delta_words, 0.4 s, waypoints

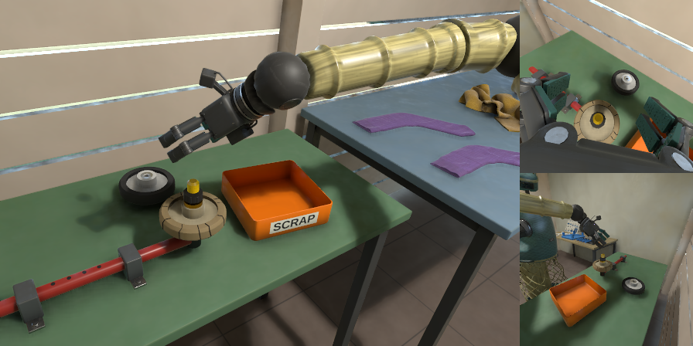R -102 364 655, -67 68 30, 49 10 87, 112. Camera 628, 5 54 84, 100 -9 0

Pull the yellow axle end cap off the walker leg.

R right 3 down 12 near 21 tipaway 1 cw 2 tipright 11
